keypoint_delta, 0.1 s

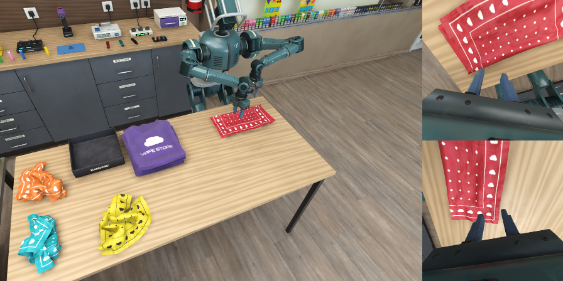R 214 963 1162, -1 100 0, 68 0 -74, 37. L 318 968 1369, 0 100 -1, -98 1 19, 36. Base. Camera 1102, 4 72 70, 100 -6 0

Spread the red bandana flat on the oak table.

R504501500505500503497500497 L497502498499500499500500502 B500500500
